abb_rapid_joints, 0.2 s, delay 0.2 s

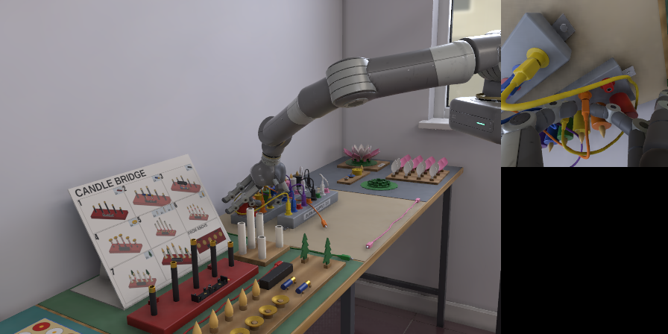R joints -7 94 -65 81 -75 -50 107, 610 -424 54, 12 -36 -93, 98 19 5, 18, tips 0 -24 158, 30 125 157, 0 18 159, -30 122 160. Torso joints 916. Base. Camera 798 1182 570, -9 -97 -23, -99 10 -4
MoveAbsJ [-6.8,94.4,-65.5,80.5,-74.8,-49.9,106.9], vmax, fine, tool0;
g_MoveTo 18.0;
Set_thumb [0.0,-23.7,158.2];
Set_index [30.3,124.8,156.9];
Set_middle [0.0,17.6,158.6];
Set_ring [-30.3,121.5,159.9];
Set_torso [916.1];
Set_base [0.0,0.0,0.0];

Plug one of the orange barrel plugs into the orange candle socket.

MoveAbsJ [-7.4,93.0,-65.9,81.7,-75.6,-50.7,107.3], vmax, fine, tool0;
g_MoveTo 28.4;
Set_thumb [0.0,-24.7,158.5];
Set_index [30.3,124.5,157.2];
Set_middle [0.0,27.3,161.8];
Set_ring [-30.3,125.8,155.6];
